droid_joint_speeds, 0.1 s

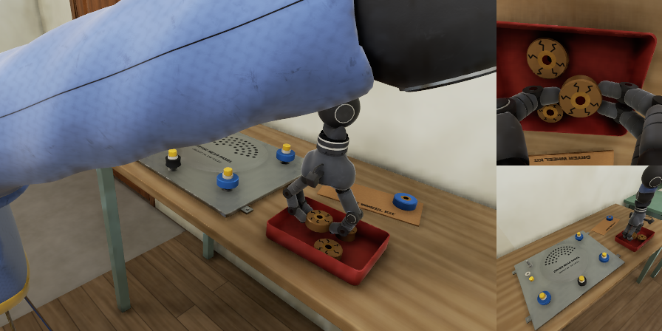R joints 134 53 -136 113 -73 18 43, 683 -418 25, 1 -1 -100, -17 99 -1, 48, tips 0 -36 162, 15 34 161, -15 35 161. Torso joints 515. Base. Camera 140 -768 466, 60 66 -45, 76 -65 6

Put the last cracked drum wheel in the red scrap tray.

[-0.09, -0.03, -0.10, 0.01, 0.16, -0.10, 0.03, 0.78, 0.000, 0.000, 0.000, 0.000, 0.000, 0.000, 0.000, 0.000, 0.000, 0.015, 0.000, 0.000, 0.00]
